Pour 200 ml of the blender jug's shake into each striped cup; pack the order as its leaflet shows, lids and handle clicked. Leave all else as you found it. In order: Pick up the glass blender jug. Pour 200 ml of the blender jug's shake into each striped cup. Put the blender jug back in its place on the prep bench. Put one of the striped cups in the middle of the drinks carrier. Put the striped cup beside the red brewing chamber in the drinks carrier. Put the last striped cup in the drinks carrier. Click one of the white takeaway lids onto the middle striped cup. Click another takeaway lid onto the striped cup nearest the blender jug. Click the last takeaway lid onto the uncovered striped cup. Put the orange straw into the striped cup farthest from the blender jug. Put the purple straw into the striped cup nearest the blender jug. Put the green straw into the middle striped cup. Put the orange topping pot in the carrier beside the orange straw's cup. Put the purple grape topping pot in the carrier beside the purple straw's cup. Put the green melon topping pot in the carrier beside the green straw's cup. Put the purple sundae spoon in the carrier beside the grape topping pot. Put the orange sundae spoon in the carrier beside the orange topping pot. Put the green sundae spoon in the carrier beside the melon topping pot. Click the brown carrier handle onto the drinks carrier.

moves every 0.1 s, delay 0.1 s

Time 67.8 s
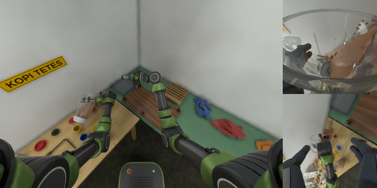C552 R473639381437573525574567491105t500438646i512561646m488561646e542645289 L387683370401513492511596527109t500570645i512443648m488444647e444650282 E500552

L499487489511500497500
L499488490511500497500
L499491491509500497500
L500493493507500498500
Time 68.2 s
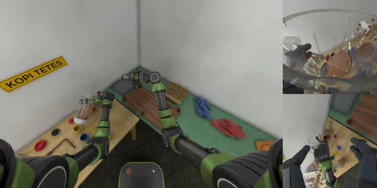C552 R473639382437573525574567491105t500438646i512561646m488561646e542645290 L386680367402519495515590542109t500570645i512443648m488444647e443653275 E500552

L500494494504500499500
L501495496502500500500
L501495497500500500500
hold
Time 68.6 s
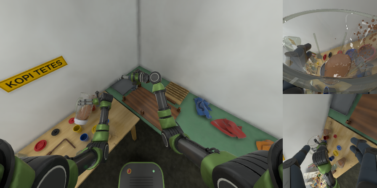C552 R473639382437573525574567491105t500438646i512561646m488561646e542645290 L386679366402521497517586548109t500570646i512443648m488444647e443654273 E500552

hold
hold
hold
hold
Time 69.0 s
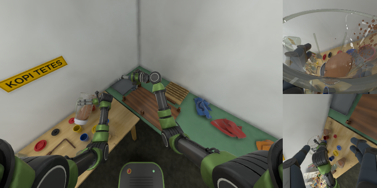C552 R473639382437573525574567491105t500438646i512561646m488561646e542645290 L386679366402522497518586549109t500570646i512443648m488444647e443654272 E500552

hold
hold
R518498494501503498500 L508490499502501499500
R536497490502506495500 L515483500507502497500
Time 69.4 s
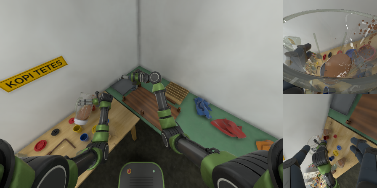C552 R473639382437573525574567491105t500438646i512561646m488561646e543645289 L386679366402522497518586549109t500570646i512443648m488444647e443654272 E500552

R556495485504510492500 L524475500513503494500
R567494482505512490500 L528470500516503493500
R572495480505514489500 L531467500518504492500
R574495480505514489500 L531467500519504492500
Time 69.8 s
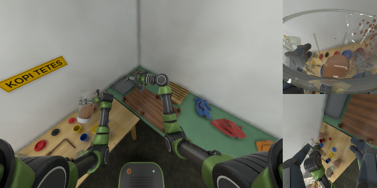C552 R491638377447577535578560485105t500438646i512561646m488561646e549651281 L393672367404529504525574562109t500570646i512443648m488444647e445656266 E500552

R574496480504514488500 L530467500519504492500
R574496481504514488500 L530468501518504492500
R574496481504514488500 L530467501518504492500
R574496481505514488500 L531467501519504492500
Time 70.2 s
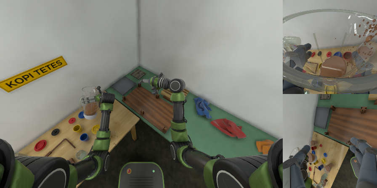C552 R516637372465581547582551474105t500438646i512561646m488561646e555654272 L403662368408537517536554576109t500570646i512443648m488444647e446657261 E500552

R574495480505514488500 L530467500519504492500
R574495480505514488500 L530468500519504492500
R574496481505514488500 L530468500519504492500
R574496481505514488500 L529470500519504492500
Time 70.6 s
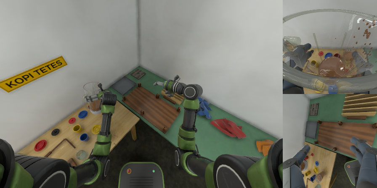C552 R542635366484581556583541463105t500438646i512561646m488561646e558656264 L413652369414540531544531584109t500569646i512443647m488443647e446658257 E500552

R574496482505514488500 L526473500517504493500
R574496481505514488500 L521477499514503495500
R573496481505515488500 L513485499508502497500
R571497482504514488500 L507491498
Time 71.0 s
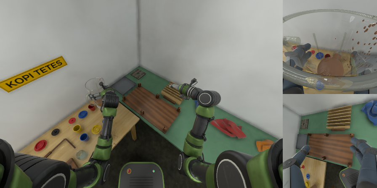C552 R568634360505579562581533452105t500438646i512561646m488561646e561657258 L422644369418539542549510586109t500569646i512442647m488443647e446658254 E500552

R563496484504513489500
R551497487503510491500 L500497498500500500500
R532498491 L500497499
R515499495501503497500 L500497499501500500500
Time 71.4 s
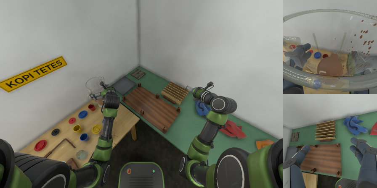C552 R589633355522574563577526442105t500438646i512561646m488561646e562658255 L423643370419539543550508586109t500569646i512442647m488443647e446658254 E500552

hold
hold
Lt500459505m500535498
L501497498501500499500
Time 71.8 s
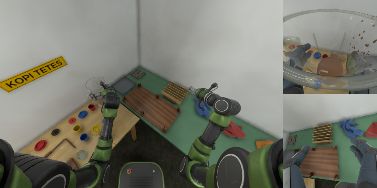C552 R591633354525573563577525441105t500438646i512561646m488561646e562658255 L423643370419539544550507586109t500569646i512442647m488443647e446658254 E500552

hold
R499499499
hold
L500497498
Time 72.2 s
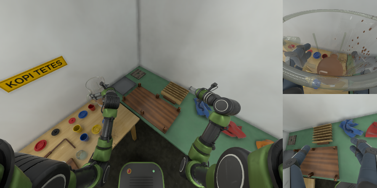C552 R591633355525573563577525441105t500438646i512561646m488561646e562658255 L423643370419539544550506586109t500569646i512442647m488443647e446658253 E500552

hold
R500499498
hold
hold
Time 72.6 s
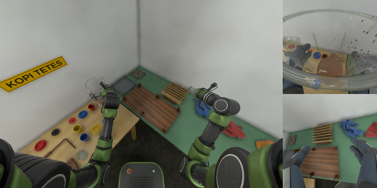C552 R591633355525573563577525441105t500438646i512561646m488561646e562658255 L423643370419539544550506586109t500569646i512442647m488443647e446658253 E500552

hold
B498503503
B493509510
B487518521
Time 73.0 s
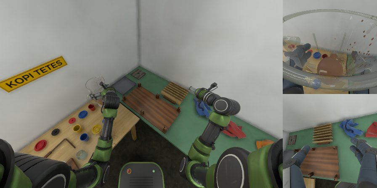C552 R590634354525574563577525441105t500438646i512561646m488561646e560658254 L422643370419539544550506586109t500569646i512442647m488443647e445658252 E500552

B480526531
B474534540
B468541547
B464547554
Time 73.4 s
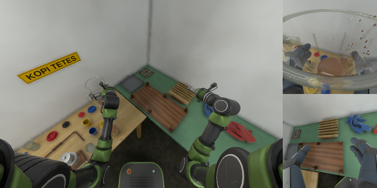C552 R590633354525574563577525441105t500438646i512561646m488561646e557658253 L422643369419539544550506587109t500569646i512442647m488443647e442658249 E500552

B460550559
B457553564
B455555566
B455555567
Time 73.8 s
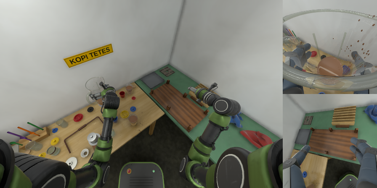C552 R591633354525574563577525441105t500438646i512561646m488561646e558658253 L423643369419539544550506586109t500569646i512442647m488443647e442658249 E500552

B456554566
B457553564
B460550559
B464545553
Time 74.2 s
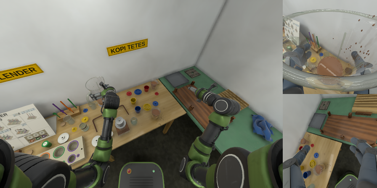C552 R591633354525573563577525441105t500438646i512561646m488561646e559658254 L423643370419539544550506586109t500568646i512442647m488443647e444658250 E500552

B469539547
B474533539
B481526530
Lt500461505i500538498 B488517520
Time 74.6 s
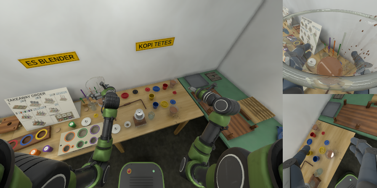C552 R591633355525573563577525441105t500438646i512561646m488561646e562658256 L423643370419539544550506586109t500568646i512441647m488442647e446658253 E500552

B494508510
B498505506
B500511510
B500522519
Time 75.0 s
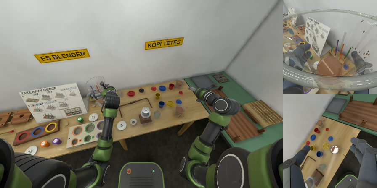C552 R591633355525573563577525441105t500438646i512561646m488561646e563658256 L423643370419539544550506586109t500568646i512442647m488442647e447658254 E500552

B499533529
B498543538
B497551546
B496558553
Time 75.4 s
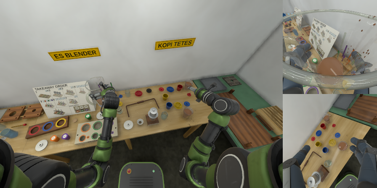C552 R589633354524573563577525441105t500438646i512561646m488561646e557658256 L421643369419539544550506587109t500568646i512442647m488442647e441658252 E500552

B496563558
B496567561
B495569564
B495570565
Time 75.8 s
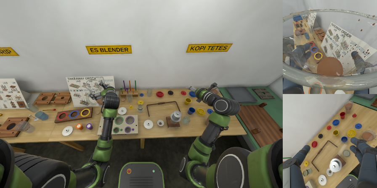C552 R590634354525574563577525441105t500438646i512561646m488561646e557658256 L422643369419539544550506586109t500568646i512442647m488442647e441658251 E500552

B495570565
B495568562
B495564558
B497557553
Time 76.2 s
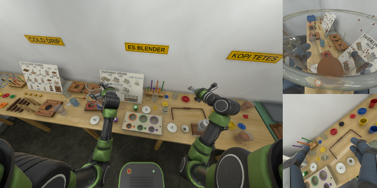C552 R591633354525573563577525441105t500438646i512561646m488561646e559658255 L423643369419539544550506586109t500568646i512442647m488442647e443658251 E500552

B498550547
B498542539
B498534530
B499523521
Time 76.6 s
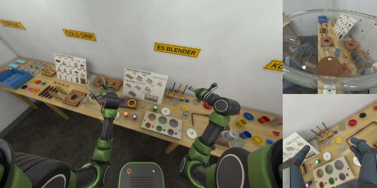C552 R591633354525573563577524441105t500438646i512561646m488561646e561658255 L423643370419539544550506586109t500568646i512442647m488442647e446658252 E500552

B500513512
hold
hold
hold
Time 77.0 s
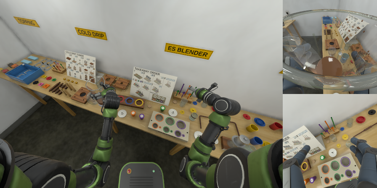C552 R591633355525573563577525441105t500438646i512561646m488561646e563658255 L423643370419539544550506586109t500568646i512442647m488442647e448658254 E500552

hold
hold
hold
L492499501498502502500
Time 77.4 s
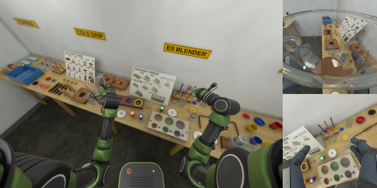C552 R590633355525573563577525441105t500438646i512561646m488561646e561658255 L423643370419539544550506586109t500568646i512442647m488442647e446658253 E500552

L485501505495505506500
L477505509491508509500
L471507511489509511500
L466509513488511512500
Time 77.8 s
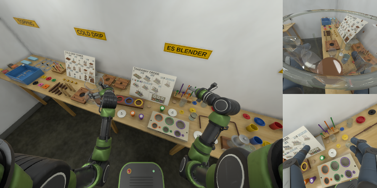C552 R591633355525573563577525441105t500438646i512561646m488561646e561658255 L417644372419536546554516583109t500568646i512442647m488442647e445658254 E500552

L462510514487512513500
L460511515487514514500
L459510516488515514500
L459510516489515514500
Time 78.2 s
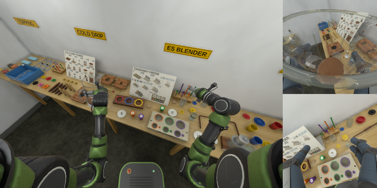C552 R591633355525573563577525441105t500438646i512561646m488561646e562658255 L404649378421532553561536570109t500569646i512442647m488443647e443658256 E500552

L458510515490516514500
L458511514490517515500
L457512513491517515500t500462505i500539498m500536498
L456512512492517515500
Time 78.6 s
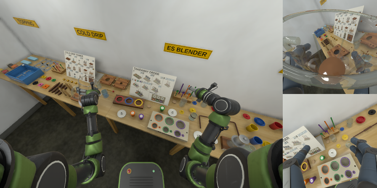C552 R591633355525573563577525441105t500438646i512561646m488561646e562658255 L389654384428526564566553553109t500569646i512442647m488443647e439657260 E500552

L455513511493517515500
L455515510493518516500
L455517509493518516500
L456520510492517516500
